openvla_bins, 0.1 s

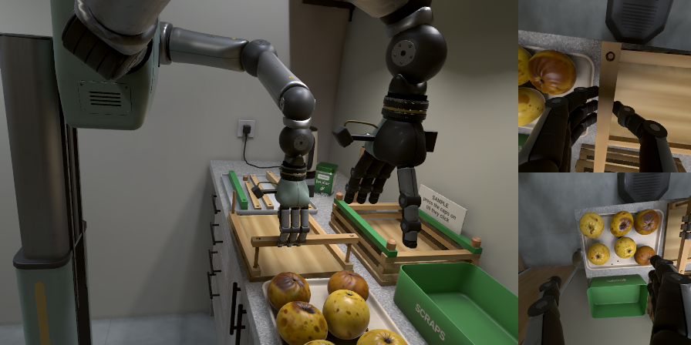R 191 62 576, -9 95 31, -19 -32 93, 126, tips 0 -75 145, 23 74 147, 0 74 147, -23 74 147. L 67 154 888, -6 97 24, -25 -25 94, 16, tips 0 18 145, 23 -15 146, 0 -15 147, -23 -15 147. Base. Camera 521, 8 -95 -31

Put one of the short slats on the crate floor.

128 128 128 128 128 128 255 128 128 128 128 128 128 128 128 128 128 128 128 127 136 131 128 128 128 3 128 128 128 128 128 128 128 128 128 128 128 128 128 128 128
